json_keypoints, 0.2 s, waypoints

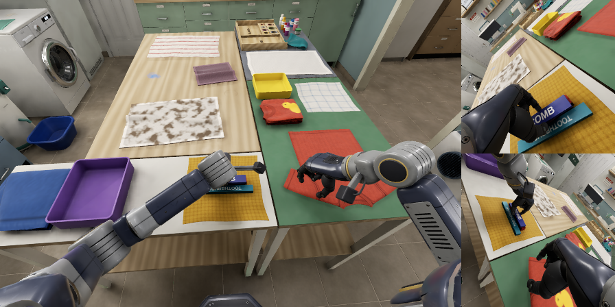R 400 -240 125, 0 0 -100, 82 57 0, 28, tips 15 17 124, 15 76 125, 7 44 74, -10 40 66, -22 39 59. L 497 -5 44, 1 0 -100, -100 1 -1, 15, tips 15 -23 124, 15 -63 125, 6 -45 62, -10 -43 56, -22 -42 50. Base. Camera 110 -6 621, 65 -3 -76, -5 -100 0
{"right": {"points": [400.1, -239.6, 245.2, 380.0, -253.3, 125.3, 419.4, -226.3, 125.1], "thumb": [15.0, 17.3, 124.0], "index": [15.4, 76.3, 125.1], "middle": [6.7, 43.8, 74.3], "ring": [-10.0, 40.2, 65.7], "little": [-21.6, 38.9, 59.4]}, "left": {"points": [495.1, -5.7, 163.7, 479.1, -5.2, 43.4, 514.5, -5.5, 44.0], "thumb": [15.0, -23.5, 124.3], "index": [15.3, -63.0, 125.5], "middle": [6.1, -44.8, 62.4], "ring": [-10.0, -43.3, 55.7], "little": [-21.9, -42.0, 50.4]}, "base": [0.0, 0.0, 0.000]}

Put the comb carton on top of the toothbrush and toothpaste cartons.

{"right": {"points": [400.1, -239.4, 245.3, 380.1, -253.1, 125.4, 419.3, -226.3, 125.2], "thumb": [15.2, 17.3, 124.0], "index": [15.0, 76.6, 125.0], "middle": [6.7, 43.9, 73.9], "ring": [-10.0, 40.2, 65.5], "little": [-21.3, 38.9, 59.3]}, "left": {"points": [495.4, -4.5, 157.5, 487.1, -4.7, 37.4, 507.1, -4.8, 37.7], "thumb": [15.8, -36.0, 121.2], "index": [17.2, -51.7, 122.0], "middle": [6.0, -44.8, 62.3], "ring": [-10.2, -43.6, 55.6], "little": [-21.4, -41.6, 50.7]}}
